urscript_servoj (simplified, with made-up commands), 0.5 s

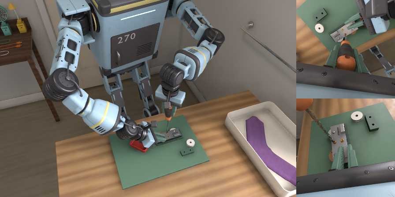R joints 97 33 -129 86 2 16 -112, 489 -89 46, 15 75 -65, 98 -20 0, 10. L joints 91 3 -81 78 -106 95 18, 468 -48 188, -1 1 -100, -83 -56 1, 32. Torso joints 480. Base. Camera 993 -451 942, -61 35 -72, 51 86 -1
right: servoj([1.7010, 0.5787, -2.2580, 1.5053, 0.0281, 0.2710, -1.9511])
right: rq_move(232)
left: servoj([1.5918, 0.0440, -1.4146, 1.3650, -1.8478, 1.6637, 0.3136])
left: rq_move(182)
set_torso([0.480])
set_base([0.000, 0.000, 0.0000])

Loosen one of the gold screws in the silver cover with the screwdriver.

right: servoj([1.7011, 0.5787, -2.2583, 1.5062, 0.0284, 0.2691, -1.9505])
right: rq_move(255)
left: servoj([1.6524, 0.0525, -1.4944, 1.3583, -1.7650, 1.6004, -0.8636])
left: rq_move(255)
set_base([0.000, 0.000, -0.0001])
